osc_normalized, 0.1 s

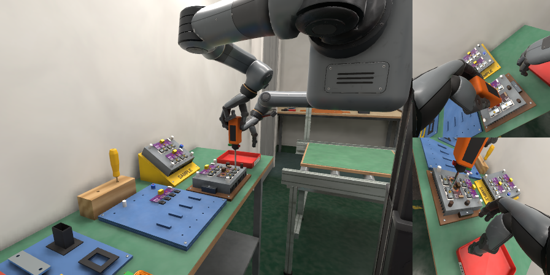R 455 -346 109, 0 1 -100, 72 70 1, 70, tips 17 3 124, 27 90 125, 6 90 125, -16 90 121. L 433 -185 230, -2 -2 -100, -100 -8 2, 35, tips 15 -21 123, 26 -72 125, 6 -73 124, -14 -43 57. Base. Camera 38 665 414, 51 -82 -24, -85 -52 -2

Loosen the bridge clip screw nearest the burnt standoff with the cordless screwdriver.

[0.000, 0.000, 0.000, 0.000, 0.000, 0.000, -0.46, 0.000, 0.000, 0.000, 0.000, 0.000, 0.000, 0.000, 0.000, 0.000, 0.000, 0.000, 0.000, 0.000, 0.000, 0.000, 0.000, 0.000, 0.000, 0.58, 0.000, 0.000, 0.000, 0.000, 0.000, 0.000, 0.000, 0.000, 0.000, 0.000, 0.000, 0.000, 0.000, 0.000, 0.000]
